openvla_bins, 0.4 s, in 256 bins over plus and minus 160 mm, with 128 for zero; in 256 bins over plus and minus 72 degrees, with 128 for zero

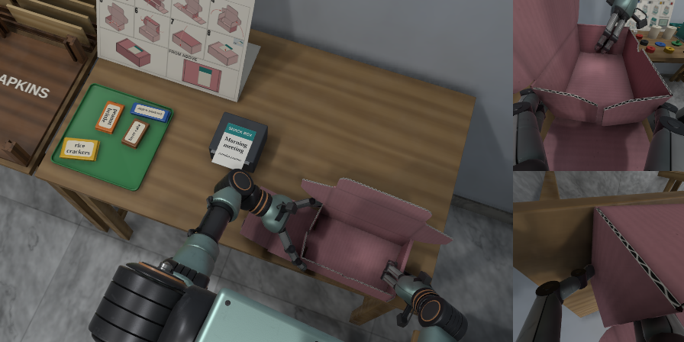R 334 237 1257, -13 -23 96, -92 -34 -20, 4, tips 0 -12 143, 12 9 143, -12 9 144. L 140 152 1265, 82 48 32, -38 86 -33, 126, tips 0 83 140, 12 -80 143, -12 -78 144. Base. Camera 1279, 0 -36 -93

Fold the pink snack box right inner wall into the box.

128 128 126 128 128 128 0 128 128 128 128 128 128 128 128 128 128 128 128 128 128 128 254 128 105 132 128 147 132 128 147 132 128 128 128
